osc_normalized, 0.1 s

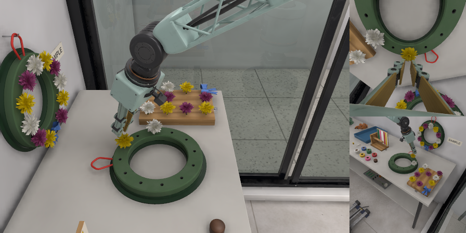R 998 -453 86, 37 -21 -91, 50 86 0, 18. Base. Camera 812 238 655, 2 -80 -61, -100 -2 -1

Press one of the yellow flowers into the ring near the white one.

[0.000, 0.000, -0.034, 0.000, 0.000, 0.000, 0.79, 0.000, 0.000, 0.000]
